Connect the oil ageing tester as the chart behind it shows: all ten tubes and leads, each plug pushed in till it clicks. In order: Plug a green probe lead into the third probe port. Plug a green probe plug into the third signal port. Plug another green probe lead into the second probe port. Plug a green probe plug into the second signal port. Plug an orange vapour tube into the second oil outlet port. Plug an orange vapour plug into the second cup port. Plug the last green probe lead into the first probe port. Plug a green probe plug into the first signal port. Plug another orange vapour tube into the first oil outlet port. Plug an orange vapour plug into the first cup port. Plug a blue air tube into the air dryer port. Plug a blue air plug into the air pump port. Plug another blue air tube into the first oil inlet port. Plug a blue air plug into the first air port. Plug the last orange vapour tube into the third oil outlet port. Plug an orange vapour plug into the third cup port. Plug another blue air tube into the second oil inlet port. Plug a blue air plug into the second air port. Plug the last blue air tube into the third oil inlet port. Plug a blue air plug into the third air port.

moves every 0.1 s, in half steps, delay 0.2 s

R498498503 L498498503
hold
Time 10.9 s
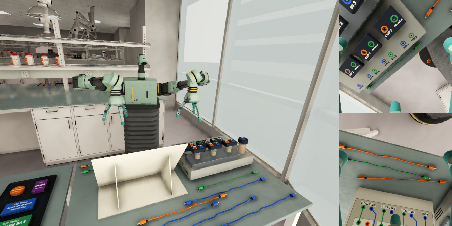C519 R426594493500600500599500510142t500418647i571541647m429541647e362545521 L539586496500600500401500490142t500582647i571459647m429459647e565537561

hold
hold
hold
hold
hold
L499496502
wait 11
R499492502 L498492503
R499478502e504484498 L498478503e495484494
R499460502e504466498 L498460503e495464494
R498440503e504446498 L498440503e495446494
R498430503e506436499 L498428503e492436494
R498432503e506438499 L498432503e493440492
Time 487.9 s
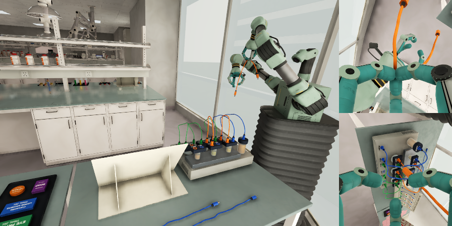C519 R635550578490584447485446417040t500472632i524514633m476514633e698516647 L647501567508591541484542411001t500508633i507495633m492496633e635487485

R502496494 L503500492
R500496493
hold
hold
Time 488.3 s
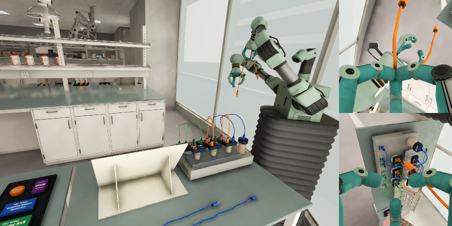C519 R635550578490584447485446417040t500472632i524514633m476514633e698516647 L647501567508591541483542411001t500508633i507495633m492496633e635487485

hold
hold
hold
R502498497
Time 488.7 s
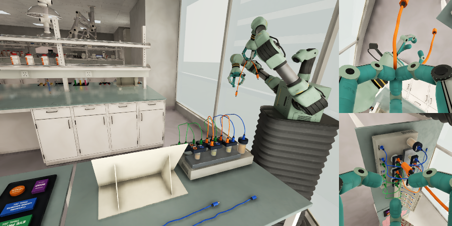C519 R635550578490584447485446417040t500472632i524514633m476514633e698516647 L647501566508591541484542411001t500508633i507495633m492496633e635487485

hold
hold
hold
hold
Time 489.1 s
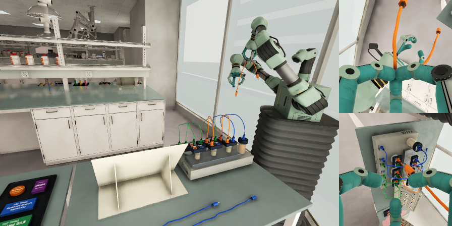C519 R635550577490584447485446417040t500472632i524514633m476514633e698516647 L647501566508591541484542411001t500508633i507495633m492496633e635487485

hold
hold
hold
hold
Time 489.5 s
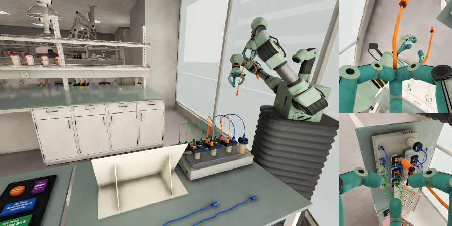C519 R635550578490584447485446417040t500472632i524514633m476514633e698516647 L647501566508591541484542411001t500508633i507495633m492496633e635487485

hold
hold
hold
hold
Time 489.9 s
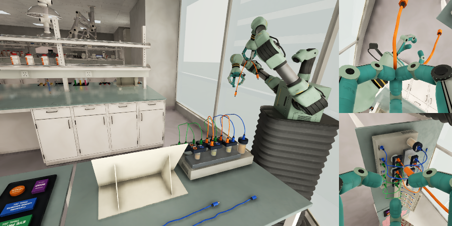C519 R635550578490584447485446417040t500472632i524514633m476514633e698516647 L647501566508591541484542411001t500508633i507495633m492496633e635487485

hold
hold
hold
hold
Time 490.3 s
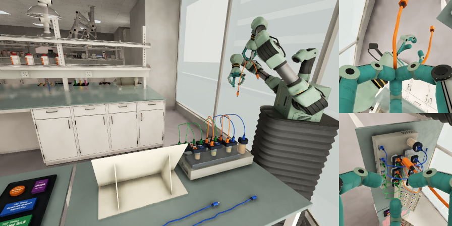C519 R635550578490584447485446417040t500472632i524514633m476514633e698516647 L647501566508591541484542411001t500508633i507495633m492496633e635487485

hold
hold
hold
hold
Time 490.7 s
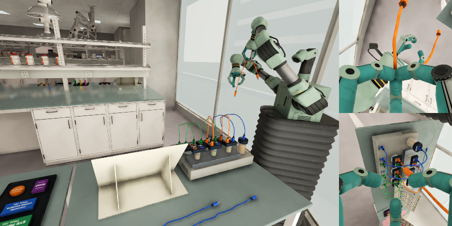C519 R635550578490584447485446417040t500472632i524514633m476514633e698516647 L647501566508591541484542411001t500508633i507495633m492496633e635487485

hold
hold
hold
hold
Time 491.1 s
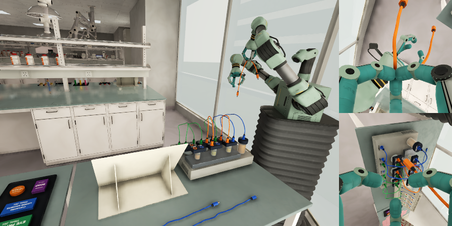C519 R635550578490584447485446417040t500472632i524514633m476514633e698516647 L647501566508591541484542411001t500508633i507495633m492496633e635487485

hold
hold
hold
hold
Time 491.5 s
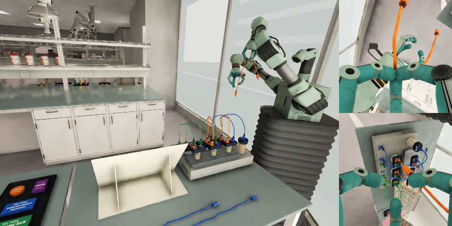C519 R635550578490584447485446417040t500472632i524514633m476514633e698516647 L647501566508591541484542411001t500508633i507495633m492496633e635487485

hold
hold
hold
hold
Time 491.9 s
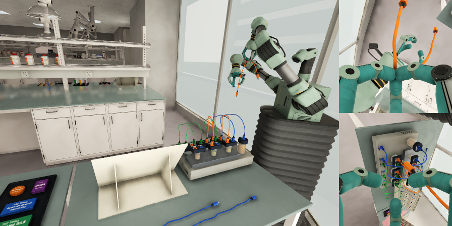C519 R635550578490584447485446417040t500472632i524514633m476514633e698516647 L647501566508591541484542411001t500508633i507495633m492496633e635487485

hold
hold
hold
hold
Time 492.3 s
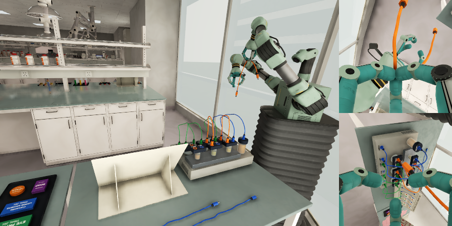C519 R635550578490584447485446417040t500472632i524514633m476514633e698516647 L647501566508591541484542411001t500508633i507495633m492496633e635487485

hold
hold
hold
hold
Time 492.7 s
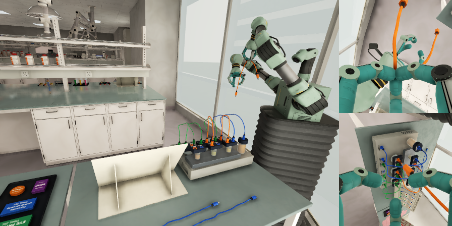C519 R635550578490584447485446417040t500472632i524514633m476514633e698516647 L647501566508591541484542411001t500508633i507495633m492496633e635487485

hold
hold
hold
hold
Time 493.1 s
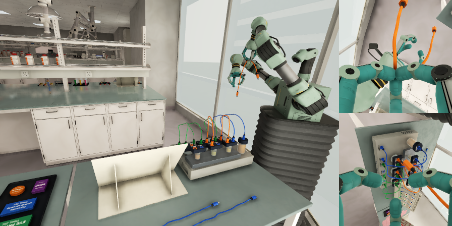C519 R635550578490584447485446417040t500472632i524514633m476514633e698516647 L647501566508591541484542411001t500508633i507495633m492496633e635487485

hold
hold
hold
hold
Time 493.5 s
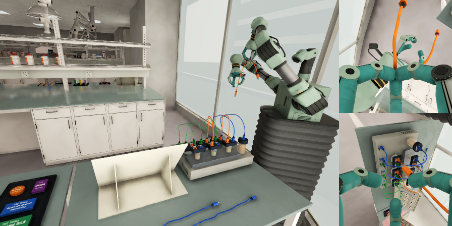C519 R635550578490584447485446417040t500472632i524514633m476514633e698516647 L647501566508591541484542411001t500508633i507495633m492496633e635487485

hold
hold
hold
hold
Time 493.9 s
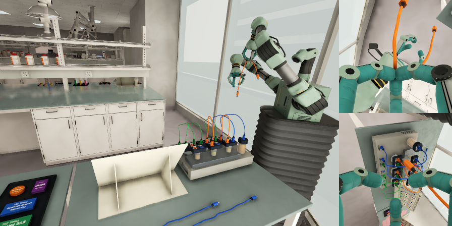C519 R635550578490584447485446417040t500472632i524514633m476514633e698516647 L647501566508591541484542411001t500508633i507495633m492496633e635487485

hold
R504502488
R504510475501500498500
R506522456501500496500
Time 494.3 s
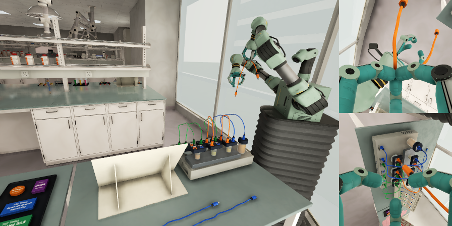C519 R635550577490584447485446417040t500472632i524514633m476514633e698516647 L647501566508591541484542411001t500508633i507495633m492496633e635487485

R506532439502500494500
R507538432
R506540434502500497500
R503540444
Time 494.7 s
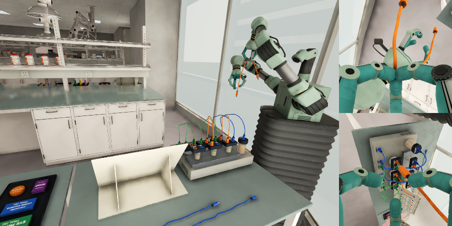C519 R636555568492585447484447417040t500472632i524514633m476514633e694515645 L647501566508591541484542411001t500508633i507495633m492496633e635487485

R500536457
R499530469
R499520479
R501510486
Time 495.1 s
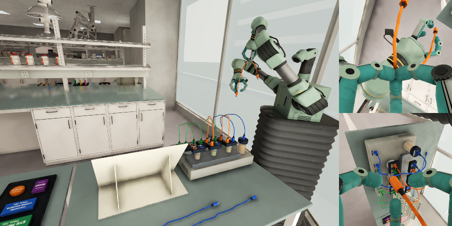C519 R636561562493585448483448417040t500472632i524514633m476514633e689516643 L647501566508591541484542411001t500508633i507495633m492496633e635487485

R502504491
hold
hold
hold
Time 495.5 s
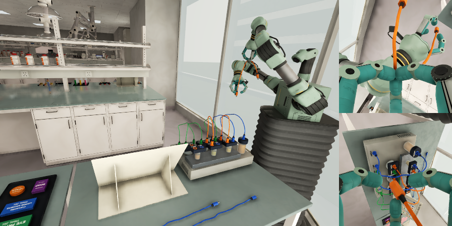C519 R636563561493585448483447417040t500472632i524514633m476514633e688516643 L647501567508591541484542411001t500508633i507495633m492496633e635487485

hold
hold
hold
hold
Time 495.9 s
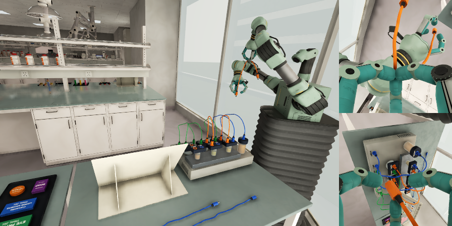C519 R636563561493585448483447417040t500472632i524514633m476514633e688516643 L647501567508591541484542411001t500508633i507495633m492496633e635487485

hold
hold
hold
hold
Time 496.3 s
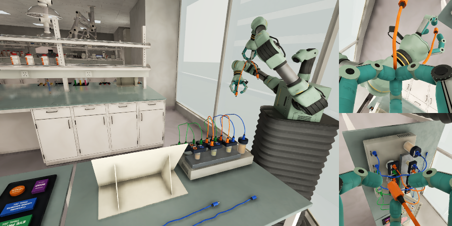C519 R636563561493585448483447417040t500472632i524514633m476514633e688516643 L647501566508591541484542411001t500508633i507495633m492496633e635487485

hold
hold
hold
hold
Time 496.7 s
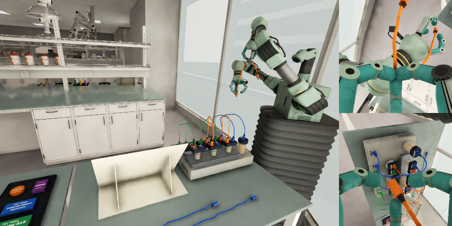C519 R636563561493585448483447417040t500472632i524514633m476514633e688516643 L647501566508591541484542411001t500508633i507495633m492496633e635487485

hold
hold
hold
hold
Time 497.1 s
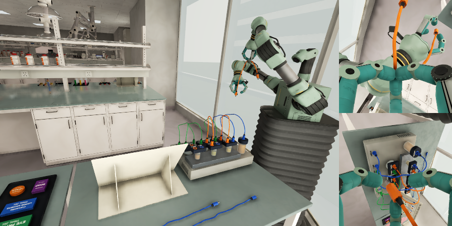C519 R636563561493585448483447417040t500472632i524514633m476514633e688516643 L647501566508591541484542411001t500508633i507495633m492496633e635487485

hold
hold
hold
hold
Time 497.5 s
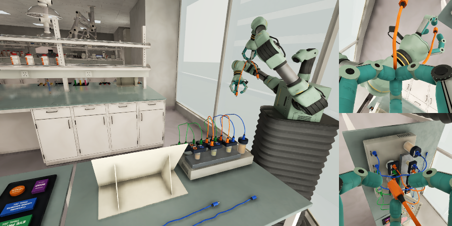C519 R636563561493585448483447417040t500472632i524514633m476514633e688516643 L647501566508591541484542411001t500508633i507495633m492496633e635487485

R497498498497500500500
R493498500494500501500
R490498500
hold
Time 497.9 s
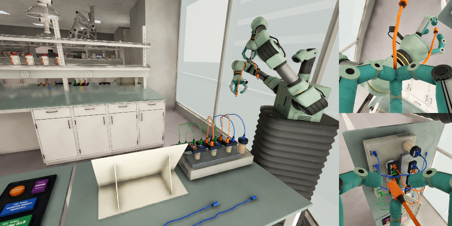C519 R635563561493584447483446417040t500472632i524514633m476514633e687517643 L647501566508591541484542411001t500508633i507495633m492496633e635487485

hold
R502498497
hold
hold
